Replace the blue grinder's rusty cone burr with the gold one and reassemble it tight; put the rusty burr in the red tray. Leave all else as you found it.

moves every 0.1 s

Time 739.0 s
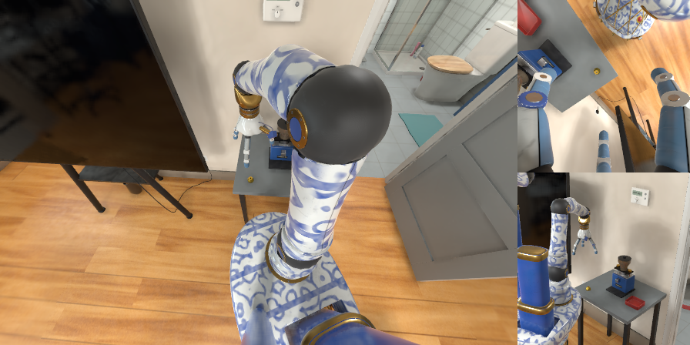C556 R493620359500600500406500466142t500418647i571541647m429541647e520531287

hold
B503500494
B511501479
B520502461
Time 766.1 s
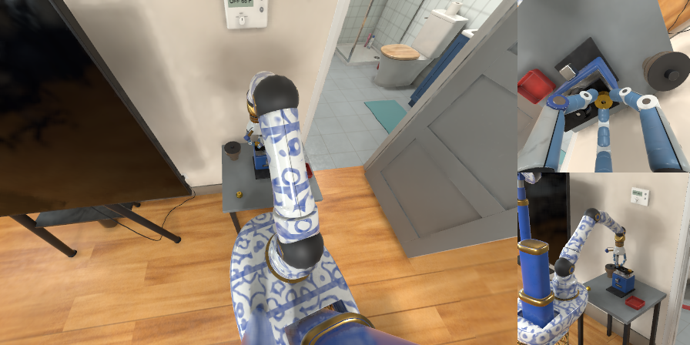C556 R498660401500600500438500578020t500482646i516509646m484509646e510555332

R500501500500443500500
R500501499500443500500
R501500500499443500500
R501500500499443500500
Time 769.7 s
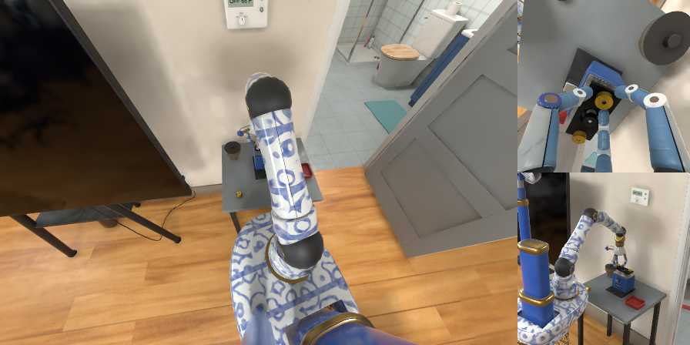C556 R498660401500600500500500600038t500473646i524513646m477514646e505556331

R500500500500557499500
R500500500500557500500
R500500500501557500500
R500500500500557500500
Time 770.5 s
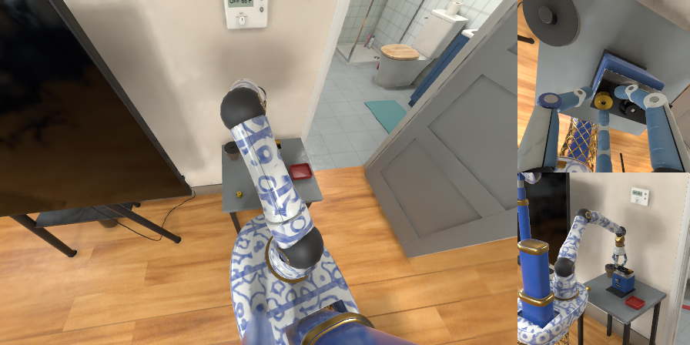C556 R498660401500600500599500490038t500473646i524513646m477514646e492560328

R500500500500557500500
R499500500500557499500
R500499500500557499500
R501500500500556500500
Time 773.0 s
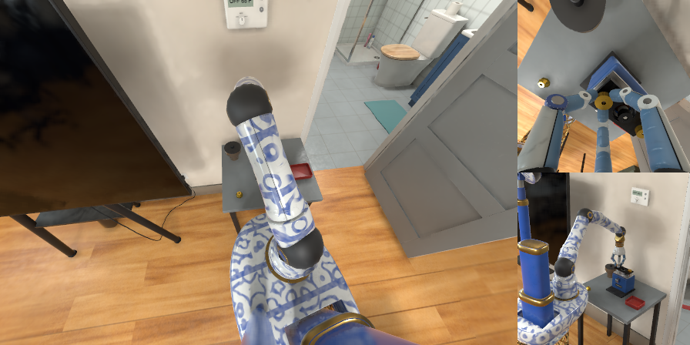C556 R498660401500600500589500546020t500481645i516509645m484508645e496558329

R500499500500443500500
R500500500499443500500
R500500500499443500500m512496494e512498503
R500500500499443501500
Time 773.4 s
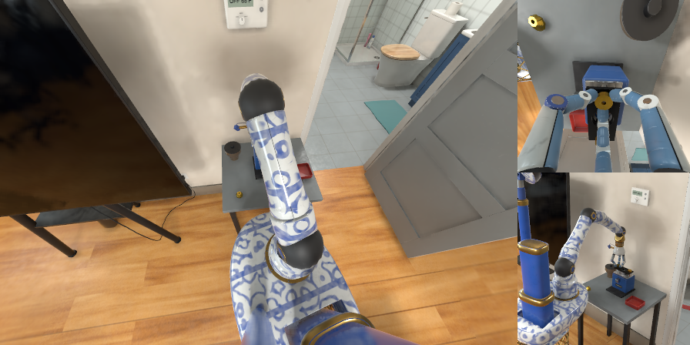C556 R498660401501600500535500594020t500481645i516509645m484508645e502556330

R500500500500443501500
R500500500500443500500
R500500500500443500500
R500500500499443500500
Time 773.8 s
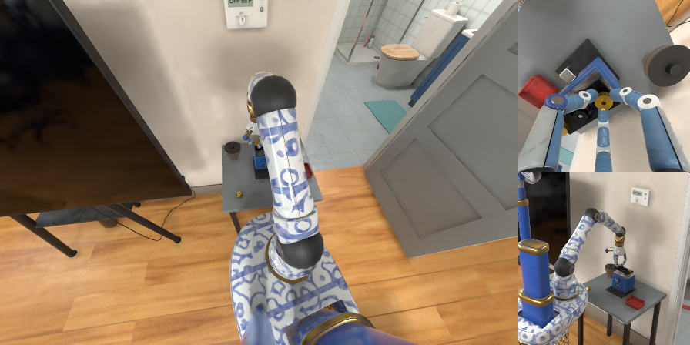C556 R498660401500600500445500583020t500481645i516509645m484508645e509555331

R500500500499443500500
R500500500500443500500
R500500499500443501500
R500500499500443501500
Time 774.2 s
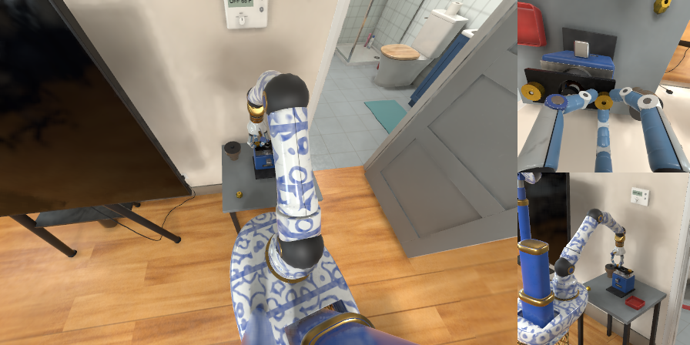C556 R498660401500600500401500515020t500481645i516509645m484508645e515555333

R500500500499443500500
R500500500500443500500
R500500500500443500500
R500500499500443500500
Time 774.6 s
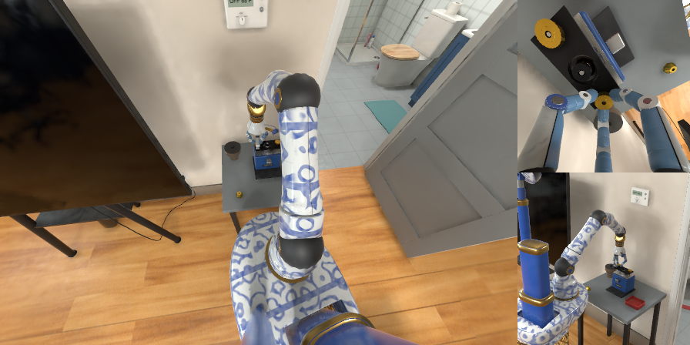C556 R498660401500600500416500445020t500481645i516509645m484508645e522556334

R500500499500443500500e511502502
R501500500500443500500t500506498i493495497m508497497
R501500500499443500500t500502499i498498499m503499499
R501500500499449500500t500499500i501500500m500501500
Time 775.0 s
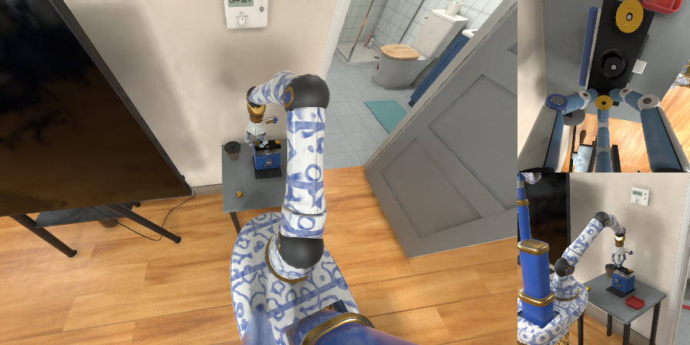C556 R498659401501600500495500400021t500481646i516509645m483508646e527557336

R500500500500469501500t500499500i501500500m499501500
R500500500500488501500t500498500i502501500m499501500
R500500500500498500500t500498500i502501500m499502500
Rt500495500i505502500m496503500
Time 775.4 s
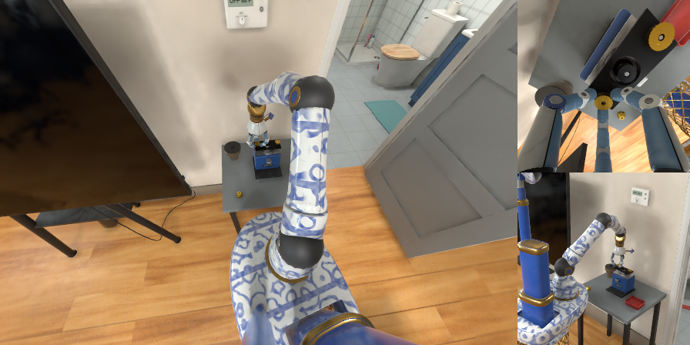C556 R498659401500600499523499403026t500479646i518510646m481509646e529558336

Rt500495500i505503500m495504500
Rt500496501i504503501
Rt500497501i503502501m498502501
Rm499501501
Rt500499500
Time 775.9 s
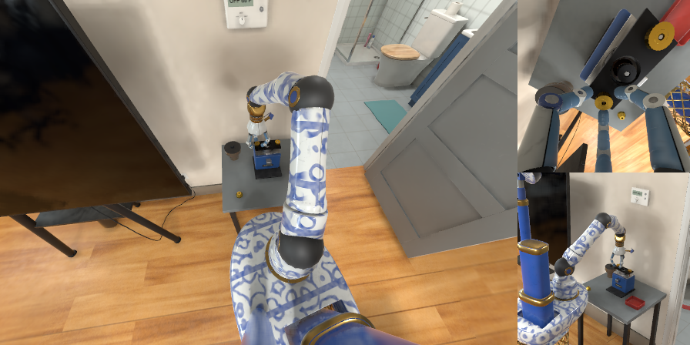C556 R498659401500600500523500403037t500473647i523513646m476513646e529558336

hold
hold
R500499500500523500500
R500499500500546500500
R500500500501556500500
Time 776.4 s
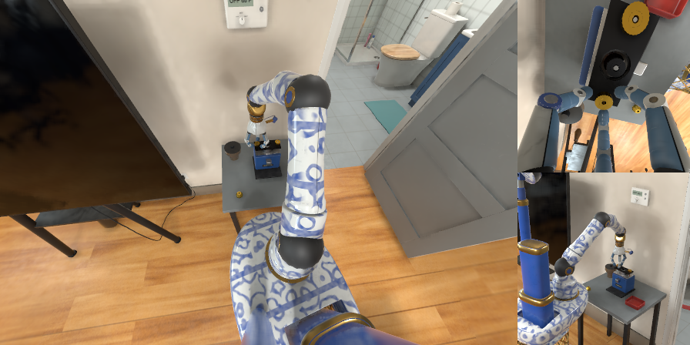C556 R498659401500600500480500402038t500473647i523514647m476513647e527557336

R500500500501557500500
R500499500500558500500
R500500499500557500500
R500500500500557499500
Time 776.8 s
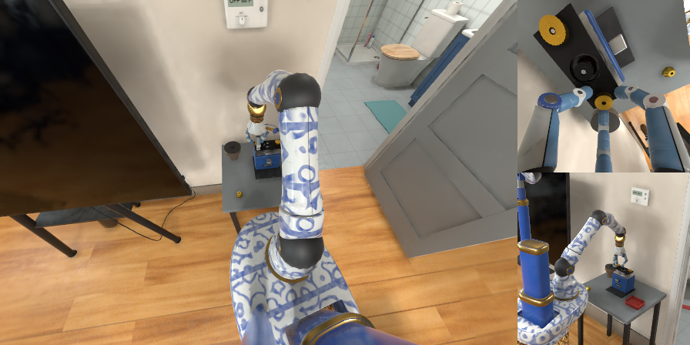C556 R498659401500600500414500449038t500473647i523514647m476513647e521555334

R500499500500557500500
R500499500500557500500
R500500500500557500500
R499500500500556500500
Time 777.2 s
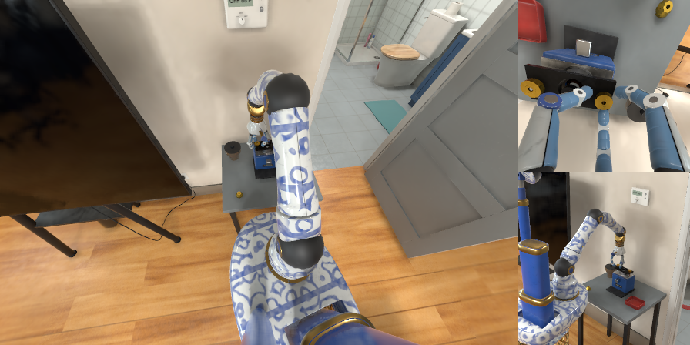C556 R498659401500600500405500530038t500473647i523514647m476513647e515555332

R500500500500557500500
R501500500500557499500
R500500500500557499500
R500499500500557500500
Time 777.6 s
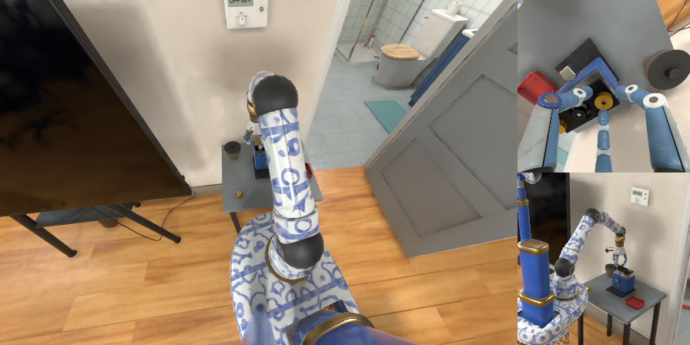C556 R498659401500600500458500591038t500473647i523514647m476513647e509555331

R500499500500557500500
R500500500500557500500e482503497
R500501500500556500500
R500500500500556500500
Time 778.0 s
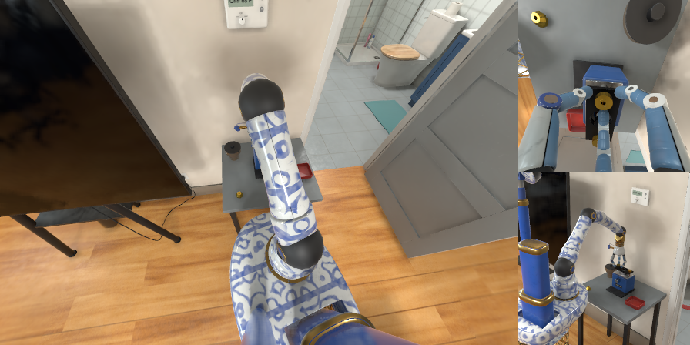C556 R498660401500600499539501592038t500473647i523514647m476513647e502556330

R500500500500557499500
R500500500501557499500
R500500499501557499500
R500499499500557500500
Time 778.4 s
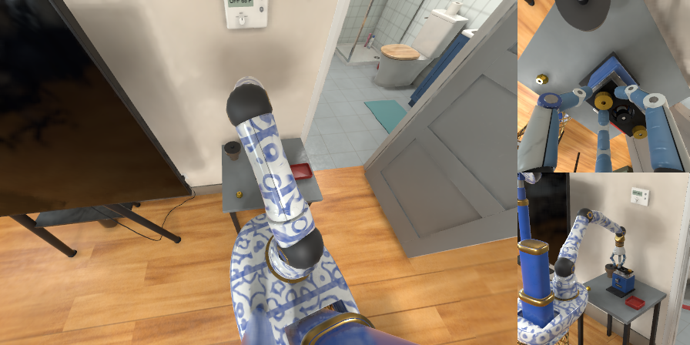C556 R498659401500600500594500533038t500473647i523514647m476513647e496558329

R500500500500557500500
R500500500500557500500
R500500500500556499500
R500500500500556499500
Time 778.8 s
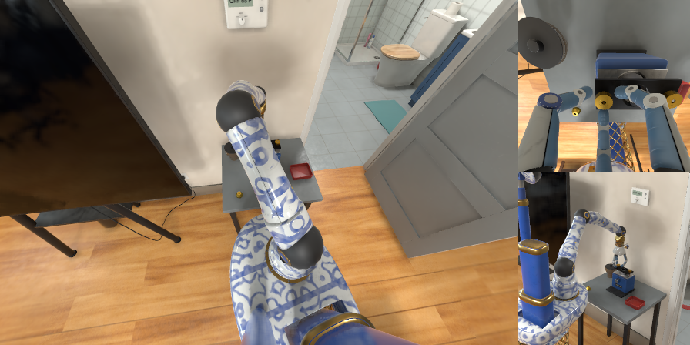C556 R498659401500600499588500453038t500473647i523514647m476513647e490561328

R500500500500557500500
R500500500500557500500
R500500500500557499500t500503500i498499500m503499500e483512498
R500500500500557499500t500505500i496498500m505498500
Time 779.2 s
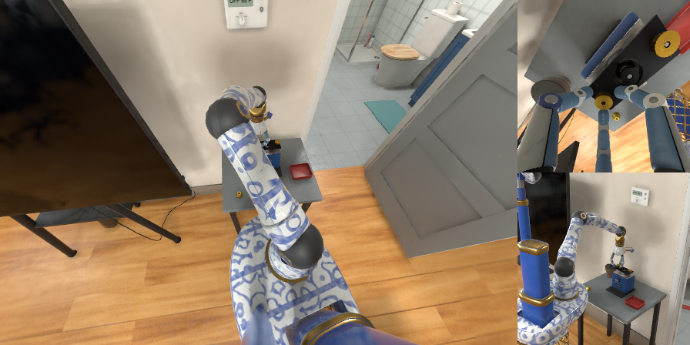C556 R498659401500600500524500403036t500474647i523513647m477513647e483565327

R500500500500553500500t500505500m505497500
R501500500500534500500t500505500i496497500m505497500
Rt500505500i496497500m505497500
R500500500500502500500t500505500i496497500m505497500
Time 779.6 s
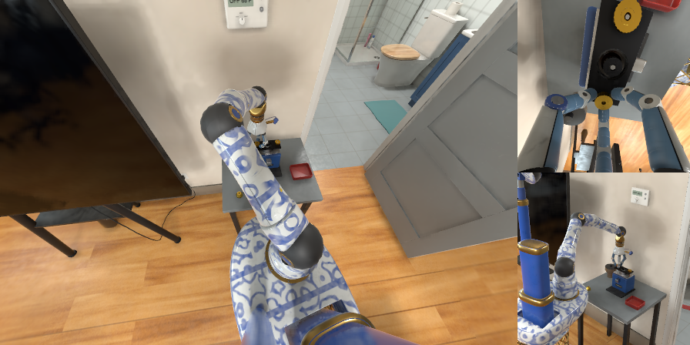C556 R498659401500600500483500401024t500480647i518510647m483510647e480568327

Rt500505500i496498500m505497500
Rt500501499i498499499m502499499
R500500500500496500500t500505498i493496497m507495496
R500500500500476500500t500509496i488493494m512492493
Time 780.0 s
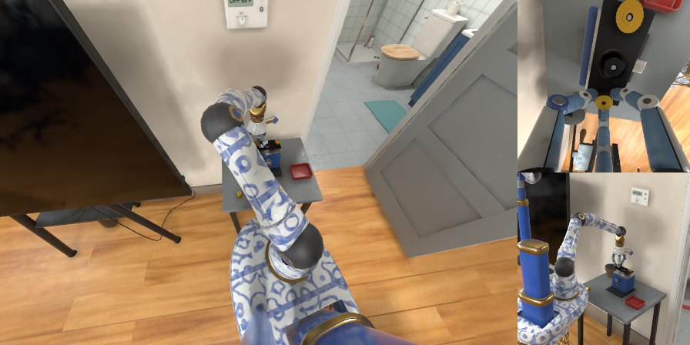C556 R498660401500600500489500401022t500481647i517510647m484509647e480568327

R500500500500455500500t500511495i486492493m515491492
R500499500500445500500m515492492
R500499500500443500500i488493493
R500499499500443500500e512491501
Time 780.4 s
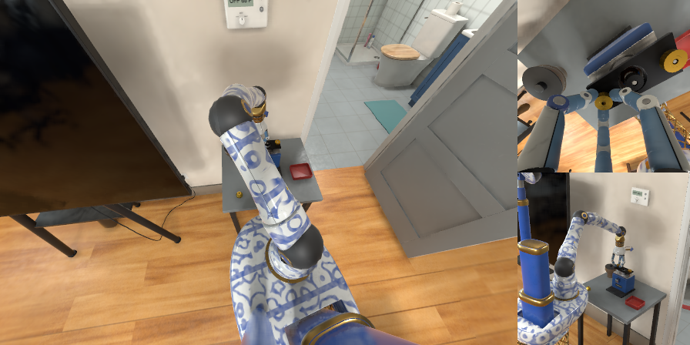C556 R498660401500600499563499422020t500482646i516509646m484509647e485564327

R500499499500443501500
R500499499500443501500
R500499500500443500500
R500499500500443500500
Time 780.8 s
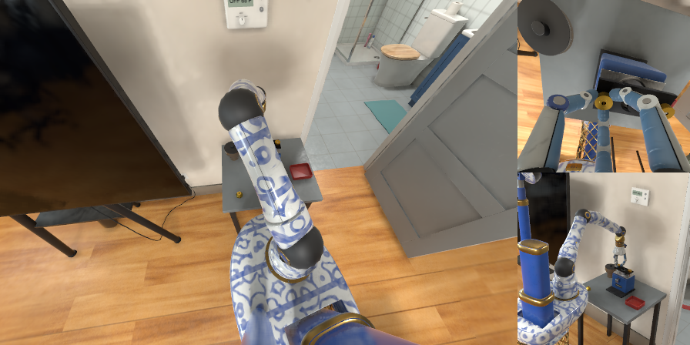C556 R498660401501600500600499494020t500482646i516509646m484509647e491560328

R500499500500443501500
R500499499500443501500
R500499500500443500500
R500499500500443500500
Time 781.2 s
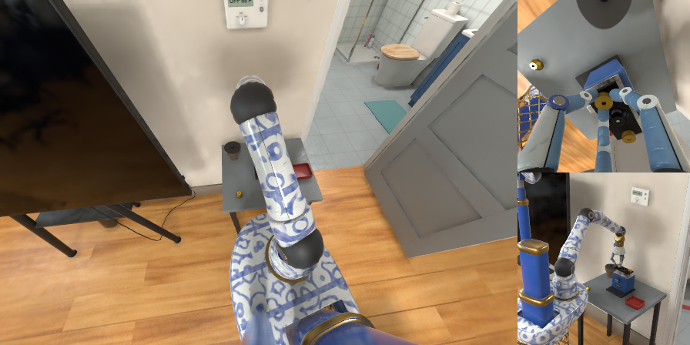C556 R498660401500600500578500562020t500482646i516509646m484509647e498557329

R501499500500443500500
R501499500500443501500
R500499500499443500500
R500499500499443500500e511499503
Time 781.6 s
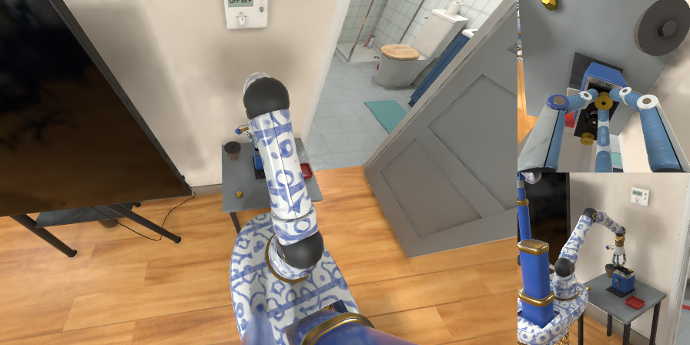C556 R498659401501600500496500600020t500482646i516509646m484509647e504556330

R500499500500443500500
R500499500500443501500
R500499500499443501500
R500499500499443500500
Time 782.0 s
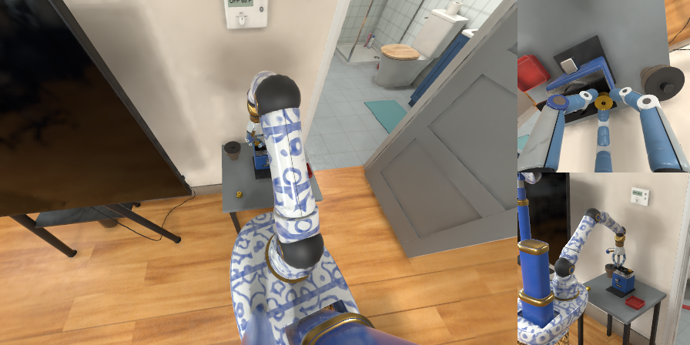C556 R498659401500600499423500564020t500482646i516509646m484509647e510555331

R500499500500443500500
R500499500500443501500
R500499500500443501500
R500499500500443500500
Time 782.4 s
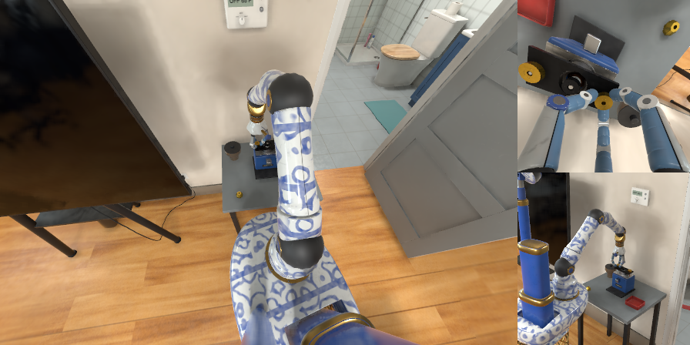C556 R498659401500600500401500486020t500482646i516509646m484509647e516555333

R500500500500443500500
R500500500500443500500
R500499500500443500500
R500499500499443500500
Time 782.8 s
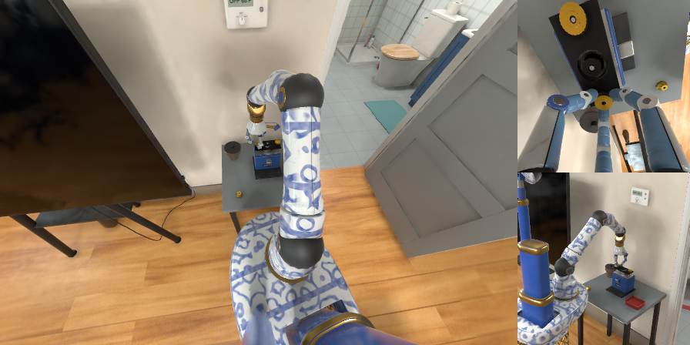C556 R498659401500600500444500417020t500482646i516509646m484509647e523556334

R500500500499443500500
R500500500500444501500
R500499500500447501500
R500497500500466500500
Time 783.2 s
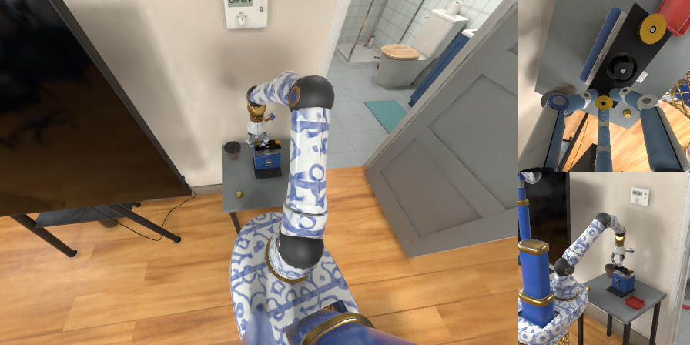C556 R498659401500600500518500402020t500482646i516509646m484509647e529557336

R500495500500487500500
hold
hold
hold
R500499500
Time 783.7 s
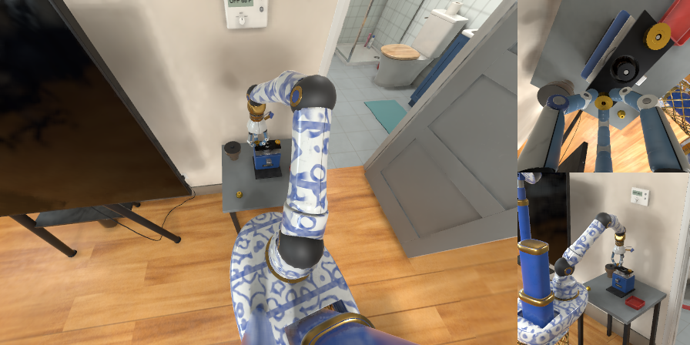C556 R498658401500600500523500403020t500482646i516509646m484509647e530557336

hold
hold
hold
R501493499500504500500
R502486496500511500500
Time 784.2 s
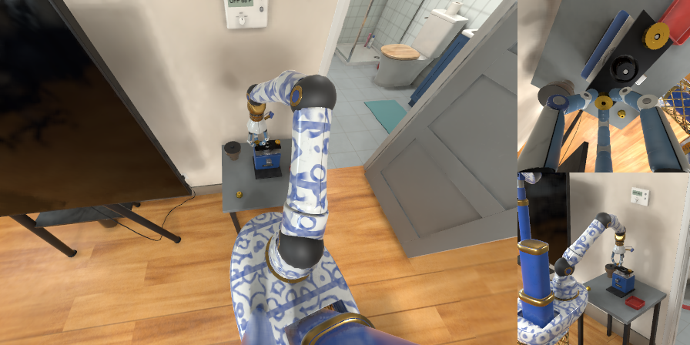C556 R498657401500600500522500402020t500482646i516509646m484509647e530557335

R505484487500527500500
R508487476500543500500
R512493466500551500500
R515499459500553500500t500511495i488495494
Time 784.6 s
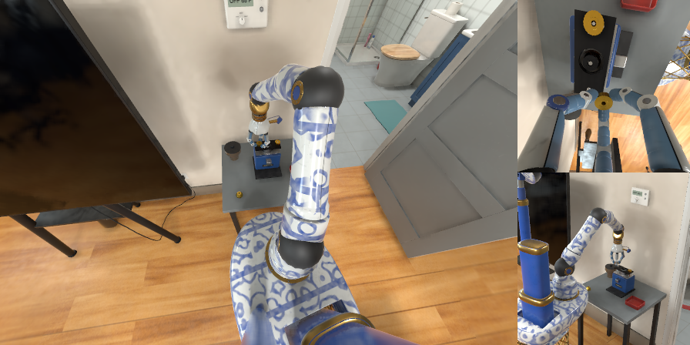C556 R501652392500600500467500406020t500482646i516509646m484509647e528548326

R516503457499553500500
R515505457499552500500
R515507458499552500500
R515510459499553500500
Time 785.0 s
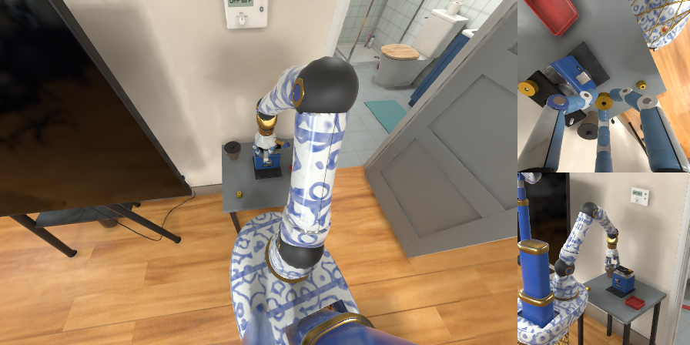C556 R508654374500600501411500455020t500482646i516509646m484509647e526539313

R513517464499553500500
R511524469499553499500
R509532474499553500500
R508537478499553500500e487507514
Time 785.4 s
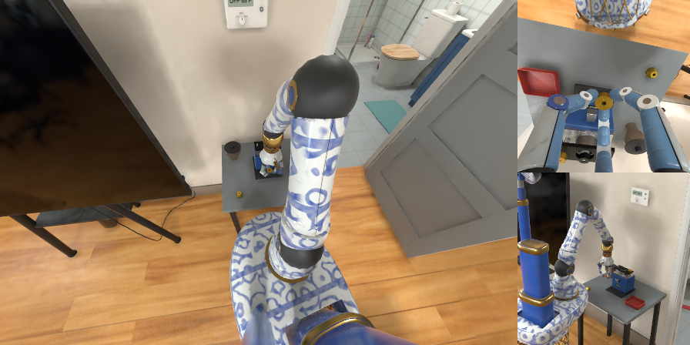C556 R513664360500600500405500531020t500482646i516509646m484509647e523538310

R507540481499553500500
R506540484500552500500
R505541489500552499500
R503542493500552499500
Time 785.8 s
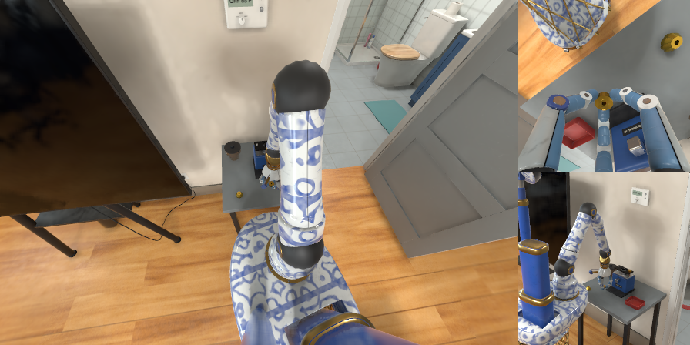C556 R515679354500600500445500584020t500482646i516509646m484509647e517544320

R500541497500549500500
R500537499501544500500
R500528500501532500500
R500519500501519500500
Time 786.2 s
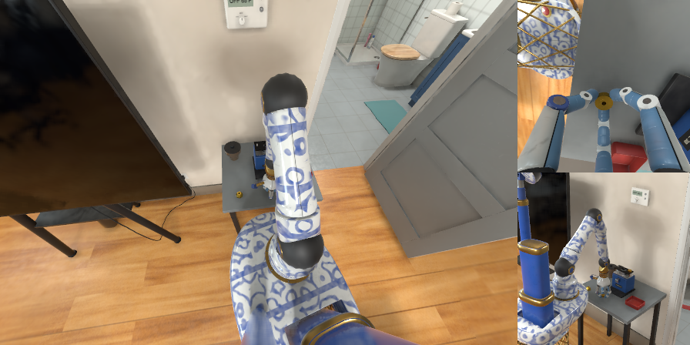C556 R516697353500600500515500599020t500482646i516509646m484509647e513555333

R500512500500508500500
R500509500
R499505500
R500502500
